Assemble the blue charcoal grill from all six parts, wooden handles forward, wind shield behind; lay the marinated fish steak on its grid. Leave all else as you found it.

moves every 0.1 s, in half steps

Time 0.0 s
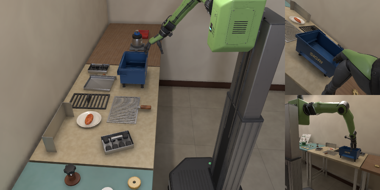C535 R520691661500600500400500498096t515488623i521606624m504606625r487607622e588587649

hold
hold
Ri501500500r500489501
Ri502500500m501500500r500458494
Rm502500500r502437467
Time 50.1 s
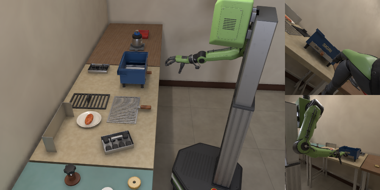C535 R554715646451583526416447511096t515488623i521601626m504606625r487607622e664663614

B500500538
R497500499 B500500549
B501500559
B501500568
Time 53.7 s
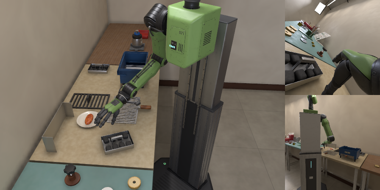C535 R452715496457584466455448428096t515488623i521601626m504606625r487607622e526663584

R486502522496498495500t500507502i500496500m500493500r500492500
R474506548490498489500t500512502i500491500m500488500r500488500
R462508569487496482500t500512501m500488500r500488500
R454508575487496477500t500510500i500495498m500488500r500488500
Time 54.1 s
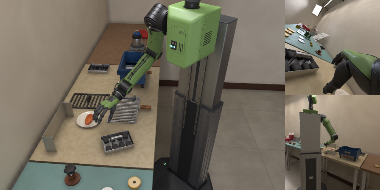C535 R446716506466585459451447431077t515500625i521591626m504594625r488593622e516658592

R451506579488496475500t500509499i500493499m500488500r500488500
R451502579489498472500t500510500i500490500m500488500r500488500
R452498581492500469500t500511500i500489500m500488500r500488500
R452498585493504468500t500511500i500489500m500489500r500490500
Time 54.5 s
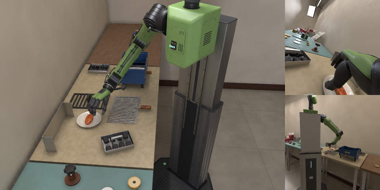C535 R437716523485587453441454434051t515513625i521579626m504578625r488577622e499644603

R452496585494508465500t500510500i500495500m500495500r500495500
R454494584494510465500t500502500i500495500m500497500r500497500
R456490581497512466500t500503500
R460488579497514466500t500503499i500496499m500498499
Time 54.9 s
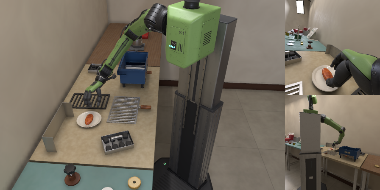C535 R428715541504587451427469440039t515519625i521573626m504573625r488573622e486632608

R461486576497516466500t501513498i500492499m500495499
R463486575500518467500t500501500i501500500m500499500
R464484573501520469500m500501501
R466484572501522471500
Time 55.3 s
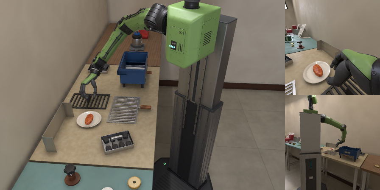C535 R420711557517584448414487451034t515523624i521572625m504572625r488573622e478623608

R467482571501522471500i500501500m500501500
R469482570501524471500
R470482567502526472500
R472488562504528476500
